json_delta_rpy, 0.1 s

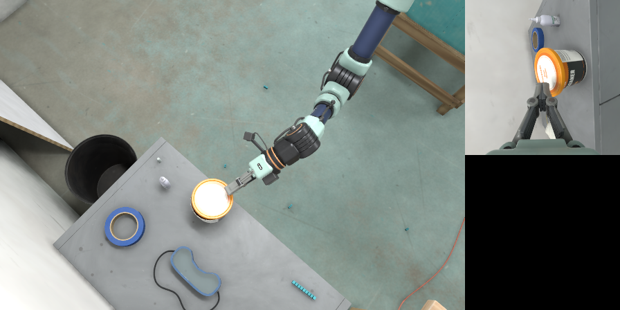R 652 -6 127, 86 -29 -42, -41 10 -91, 0. Base. Camera 840 165 1230, -23 -20 -95, -66 75 0

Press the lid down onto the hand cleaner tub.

{"arm": {"position": {"x": -6.7, "y": 4.6, "z": -0.8}, "rotation": {"roll": -1.1, "pitch": -3.3, "yaw": -1.4}}}
